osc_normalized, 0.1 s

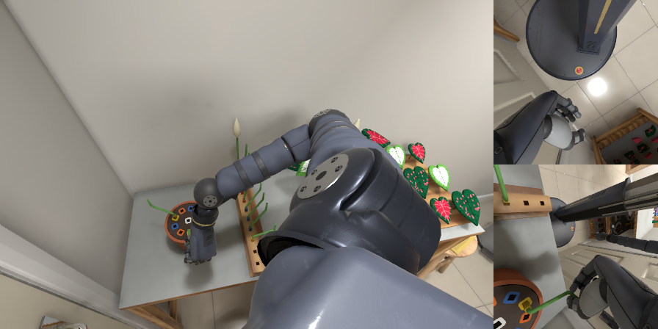R 368 -192 970, 56 31 -77, -81 39 -44, 0, tips 13 25 123, 19 42 116, 5 34 96, -9 33 67, -20 34 63. L -96 308 594, -61 52 -59, -40 44 80, 21, tips 15 -29 124, 21 -64 125, 4 -65 125, -12 -65 122, -28 -67 109. Base. Head -56 49. Camera 94 -65 1636, 37 -55 -75, -83 -56 0

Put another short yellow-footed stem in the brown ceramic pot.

[0.000, 0.000, 0.000, 0.000, 0.000, 0.000, 0.89, 0.000, 0.000, 0.000, 0.000, -0.010, -0.003, 0.000, 0.000, 0.000, 0.000, 0.000, 0.000, 0.000, 0.000, 0.000, 0.000, 0.000, 0.000, 0.000, 0.000, 0.000, 0.56, 0.000, 0.000, 0.000, 0.000, 0.000, 0.000, 0.000, 0.000, 0.000, 0.000, 0.000, 0.000, 0.000, 0.000, 0.000, 0.000, 0.000, 0.000, 0.000, 0.000]
